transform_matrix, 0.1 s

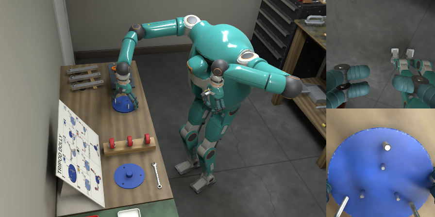R 532 -149 16, -1 0 -100, -57 82 1, 126, tips 0 -75 145, 12 73 146, -12 73 146. L 307 303 213, 0 0 -100, 0 -100 0, 26, tips 0 23 129, 12 -21 131, -12 -21 131. Base. Camera 1161 1082 1187, -45 -61 -66, -83 56 5
right matrix: -0.823 -0.568 -0.011 0.532 -0.569 0.823 0.001 -0.149 0.008 0.006 -1.000 0.016; gripper: 0.126; thumb: 0.000 -0.075 0.145; index: 0.012 0.073 0.146; middle: -0.012 0.073 0.146
left matrix: 1.000 0.000 -0.002 0.307 0.000 -1.000 -0.001 0.303 -0.002 0.001 -1.000 0.213; gripper: 0.026; thumb: 0.000 0.023 0.129; index: 0.012 -0.021 0.131; middle: -0.012 -0.021 0.131
base: 0.000 0.000 0.000

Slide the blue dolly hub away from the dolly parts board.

right matrix: -0.824 -0.567 -0.001 0.547 -0.567 0.824 0.013 -0.139 -0.007 0.011 -1.000 0.016; gripper: 0.116; thumb: 0.000 -0.049 0.152; index: 0.012 0.051 0.151; middle: -0.012 0.051 0.151
left matrix: 1.000 0.000 -0.003 0.309 0.000 -1.000 -0.002 0.304 -0.003 0.002 -1.000 0.212; index: 0.012 -0.020 0.130; middle: -0.012 -0.020 0.130
